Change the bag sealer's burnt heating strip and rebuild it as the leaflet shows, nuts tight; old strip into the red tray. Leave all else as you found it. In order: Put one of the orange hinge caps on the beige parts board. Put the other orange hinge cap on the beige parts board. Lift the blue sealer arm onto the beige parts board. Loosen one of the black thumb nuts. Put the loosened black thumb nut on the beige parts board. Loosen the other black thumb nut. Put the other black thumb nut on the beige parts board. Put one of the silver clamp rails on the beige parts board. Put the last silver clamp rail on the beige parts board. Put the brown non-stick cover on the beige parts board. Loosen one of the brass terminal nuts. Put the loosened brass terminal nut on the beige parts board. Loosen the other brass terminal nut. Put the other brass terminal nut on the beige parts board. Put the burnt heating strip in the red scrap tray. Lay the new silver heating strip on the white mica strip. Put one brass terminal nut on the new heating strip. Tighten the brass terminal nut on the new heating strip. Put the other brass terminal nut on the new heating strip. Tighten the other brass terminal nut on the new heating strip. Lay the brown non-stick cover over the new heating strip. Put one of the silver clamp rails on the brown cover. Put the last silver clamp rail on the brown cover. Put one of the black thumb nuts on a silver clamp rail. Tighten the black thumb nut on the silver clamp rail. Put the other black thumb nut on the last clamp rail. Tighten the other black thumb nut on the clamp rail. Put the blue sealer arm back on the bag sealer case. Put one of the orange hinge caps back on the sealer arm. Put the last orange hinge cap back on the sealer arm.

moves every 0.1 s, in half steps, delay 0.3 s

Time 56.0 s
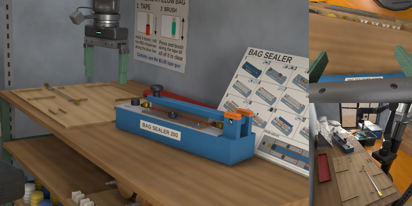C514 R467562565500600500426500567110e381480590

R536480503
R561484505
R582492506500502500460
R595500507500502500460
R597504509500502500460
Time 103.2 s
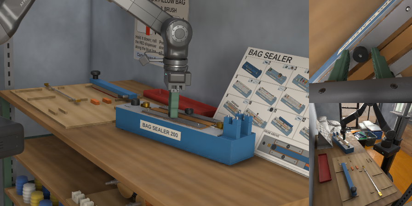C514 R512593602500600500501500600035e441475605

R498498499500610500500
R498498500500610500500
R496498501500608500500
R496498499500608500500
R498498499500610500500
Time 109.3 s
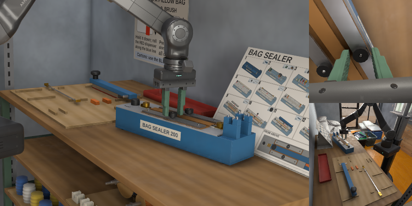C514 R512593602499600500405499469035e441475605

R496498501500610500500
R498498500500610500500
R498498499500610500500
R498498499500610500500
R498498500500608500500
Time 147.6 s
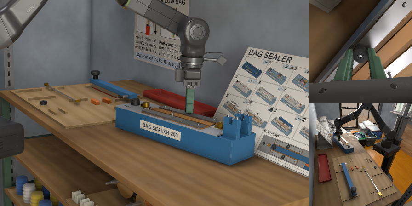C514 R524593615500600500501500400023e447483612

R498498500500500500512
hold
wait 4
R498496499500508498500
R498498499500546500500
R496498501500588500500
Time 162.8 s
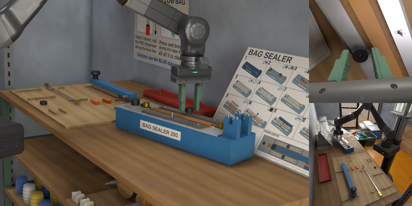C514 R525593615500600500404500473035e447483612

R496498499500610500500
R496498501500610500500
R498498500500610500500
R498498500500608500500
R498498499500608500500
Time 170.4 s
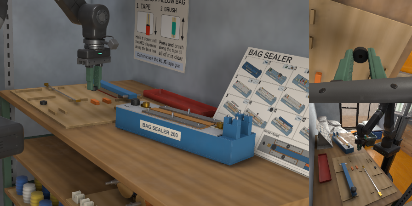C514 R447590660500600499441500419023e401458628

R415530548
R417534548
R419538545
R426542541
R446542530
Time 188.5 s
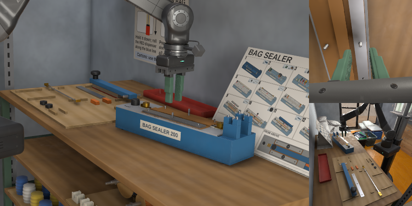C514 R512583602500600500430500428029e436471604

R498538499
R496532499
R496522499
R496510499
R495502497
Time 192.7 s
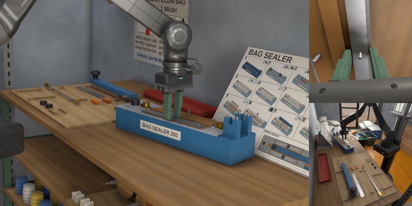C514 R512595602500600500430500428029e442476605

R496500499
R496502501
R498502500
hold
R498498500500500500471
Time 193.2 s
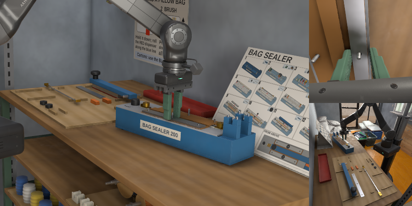C514 R511596602500600500430500428030e442476605

R498498500
hold
hold
R498498500
hold
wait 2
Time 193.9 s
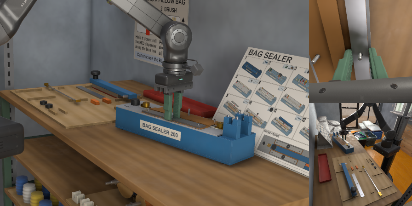C514 R512596602500600500430500428026e442476605

hold
R498482500
R498464500
R496454501
R493454506
R482456527500502500500
R466462554
R451472576500504500500
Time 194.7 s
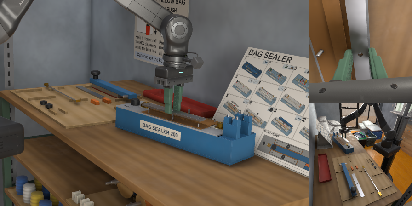C514 R512590602500600500430500428026e439473605

R443484586500504500500
R442492591500504500500
R442496591500504500500
R442500591500504500500
R442502591502504500500
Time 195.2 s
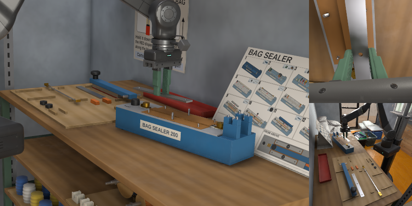C514 R502582618500600500428500430026e429467611

R442504591502504501500
R442506589500504502500
R442508589500504500500
R442508591502504500500
R444508590502504500500
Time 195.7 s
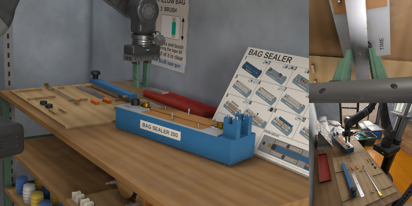C514 R487582644500600500426500433026e419464622

R444510588500504500500
R444512588500504502500
R442514591502504501500
R444516588502504500500
R444516588500504500500
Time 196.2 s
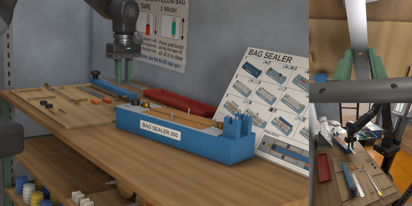C514 R471585669500600499423500436026e412465634

R444516588500504500500
R444518588502504500500
R445518586502504501500
R445520586500504502500
R446522588500504500500
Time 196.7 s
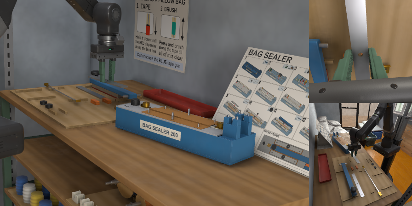C514 R456590694500600499420500439026e405470647

R446524588502504500500
R445526586502504500500
R447530583502504500500
R450536581502504501500
R453538576500504502500
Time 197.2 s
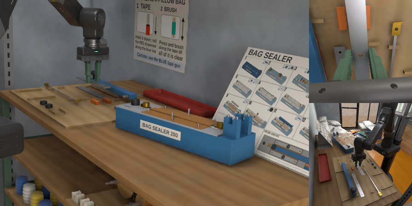C514 R441596720500600499418500443026e399478662

R463538557
R476536537502502500500
R489530515
R497524503
R501512498
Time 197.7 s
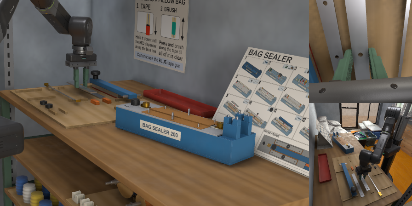C514 R427607741500600499416499446026e393492676

R501502496500500500510
R501498496500500500508
hold
R500498498
hold
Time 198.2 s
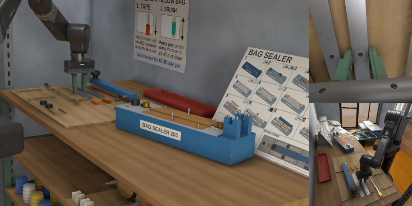C514 R426613743500600500416500446026e392496679

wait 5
R501498498
R503498495
R503498495
hold
hold
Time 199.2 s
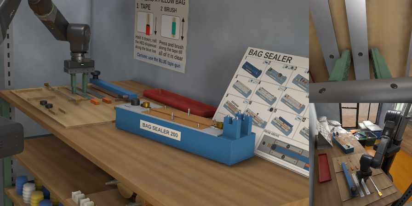C514 R426613743500600500416500446034e392496679

R505482488
R515466476500498500500
R532462453
R547466431500496500503
R554470420
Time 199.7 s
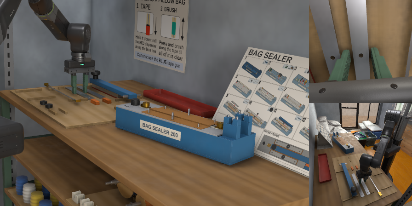C514 R427611742500600500416500446034e393495678

R556472418500496500500
R555474416500496500500
R555476414500496500500
R557478414500496500500
R557478416500496498500
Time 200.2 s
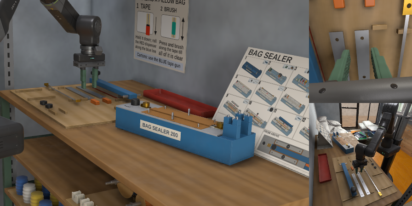C514 R439603725500600500418500443034e399483667

R557478416500496498500
R555480416498496500500
R555480416498496500500
R557480416500496500500
R557482416500496500500
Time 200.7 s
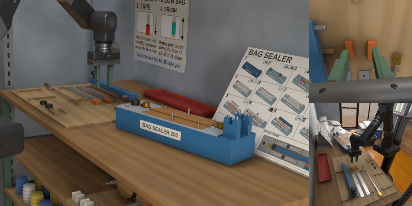C514 R455597701500600501420500440037e407474653

R555482416500496498500
R555484416500496498500
R555482416498496500500
R555484414498496500500
R557484416500496498500
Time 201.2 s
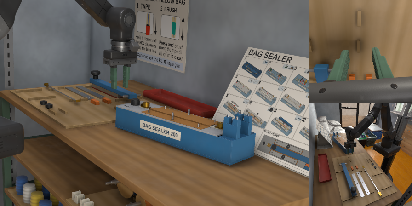C514 R471592678500600500422500437037e415470640

R555484416500496498500
R555486416500496500500
R555486416500496500500
R555488416498496499500
R555488416498496499500
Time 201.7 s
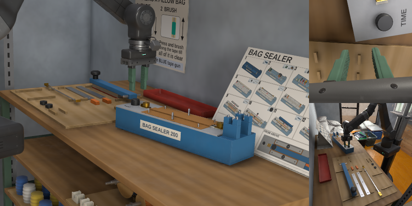C514 R487587655500600500425500434037e422468628

R555488416500496500500
R555488416500496500500
R555492416500496498500
R552496419500496498500
R548498426
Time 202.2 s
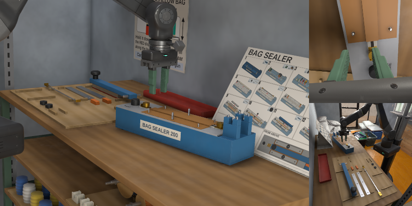C514 R503584631499600500428500431037e431470617

R535504444500498500500
R522510466
R508506484498498499500
hold
hold
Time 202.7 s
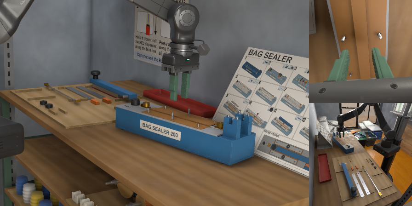C514 R517584610499600501430500429037e440475608

hold
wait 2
R496498501
R495498503
hold
hold
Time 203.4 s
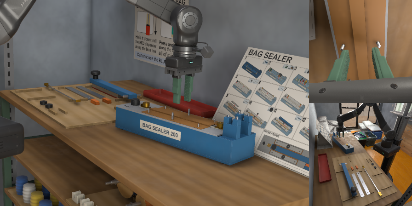C514 R519585608500600500430500428037e441475607

hold
R498516499
R496534499
R496540499
R496536501
R498530500
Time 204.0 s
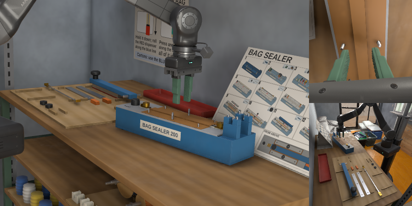C514 R518586609500600500430500428037e441476608

R498520500
R498510499
hold
hold
R498500499500500500463
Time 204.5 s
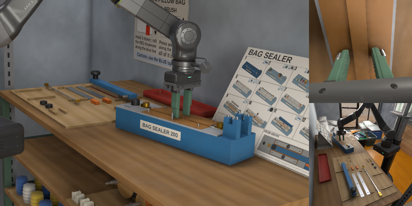C514 R518596609500600500430500428037e445480609

hold
hold
hold
hold
hold
hold
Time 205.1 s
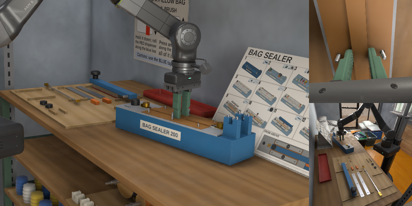C514 R518596609500600500431500428025e445480609

hold
R496482501
R496464501
R496454501
R493454504
R474456521500502500500
R452462541
R433472560500504500500
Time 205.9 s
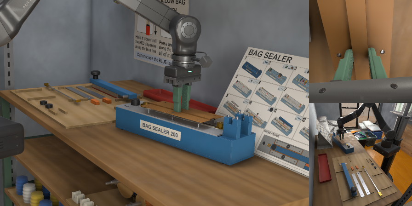C514 R518590609500600500430500428024e443477608

R422484569
R419492572500504500500
R417496572500504502500
R417500572500504502500
R419502572502504500500
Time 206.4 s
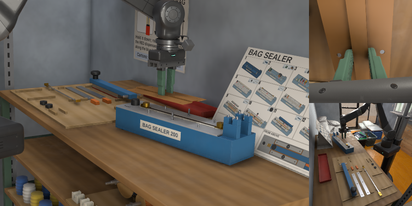C514 R505582621500600500429500430024e430468613

R419504572502504500500
R417504572
R417506572500504502500
R418506570
R418508570500504500500
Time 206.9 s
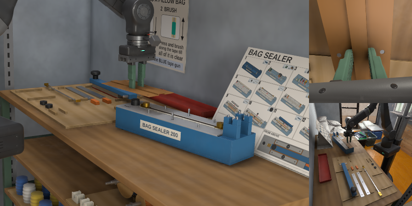C514 R482583642500600500426500433024e417462620

R419510572502504500500
R419510572502504501500
R421510571500504502500
R420512569500504500500
R420514569500504500500
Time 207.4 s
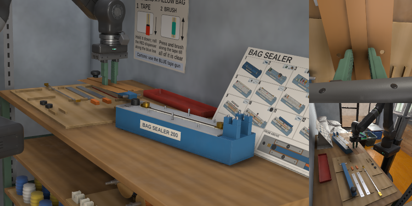C514 R460585662500600500423500436024e405460629

R421514571502504501500
R421514571502504501500
R420516569
R420516569500504500500
R421516571
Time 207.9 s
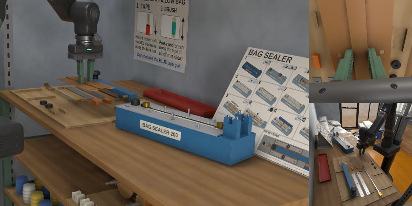C514 R438589682500600500421500439024e395461639

R421518571500504502500
R422518569502504501500
R424520568502504501500
R422522567
R422524567500504500500
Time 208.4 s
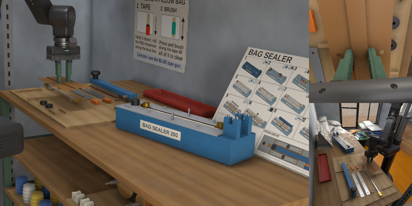C514 R416594702500600499419500442024e385466651

R426528566
R429530563502504501500
R444530549
R461528532
R481526515
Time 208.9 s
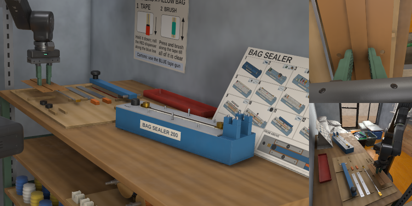C514 R395601722501600499417500445024e374474663

R495522503500500500500
R501512498
R501502498500502500510
R501498498500500500508
hold
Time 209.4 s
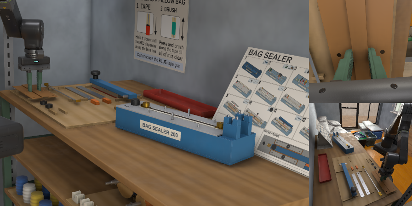C514 R385610730500600500416500446024e369482671

hold
hold
hold
hold
hold
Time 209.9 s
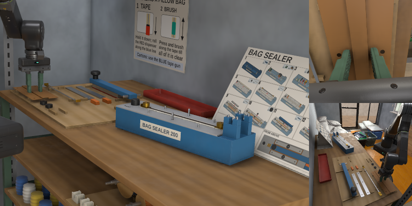C514 R385610731500600500416500446032e369482671

hold
hold
R501498496
hold
R501498496
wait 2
R508480492500508500500
R518462481500520500500
R540454461502542500500
R560458444500566500496
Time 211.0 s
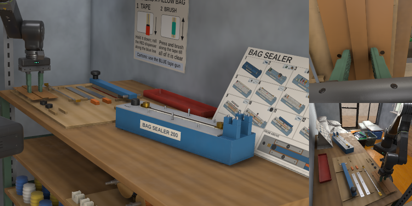C514 R386610730500600500416500446032e369482671

R572462435500578500500
R574468432500582500500
R575470430500582500500
R577472427500582500500
R577474427498584500500
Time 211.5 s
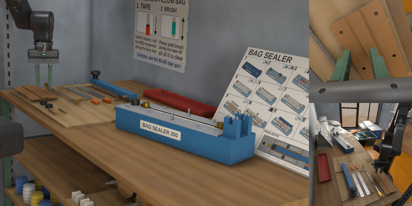C514 R398599719500600500400500491028e376472661

R577476427498584500500
R577478429500584498500
R577478429500584498500
R577478427500586500500
R577480427500586500500
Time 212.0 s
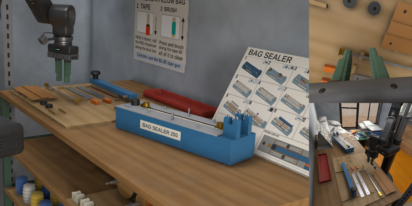C514 R420592700499600500425499566028e387464648

R577482429498584500500
R577482429498584500500
R577482429500584498500
R577484427500586498500
R577484429500586498500
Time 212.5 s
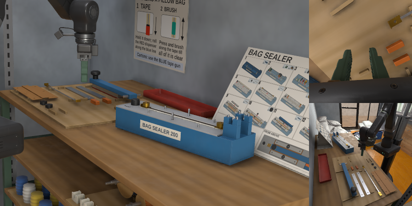C514 R441587680499600500498500600028e396460636

R577486429500584498500
R577486429498584500500
R577488427498586500500
R577490429500586498500
R575492430500586498500
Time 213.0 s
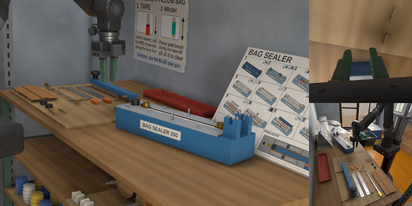C514 R463583660500600501572500569028e406459627

R573494430500582500500
R569500437500576500500
R550506452498558499500
R532510469498536499500
R513506486500518498500
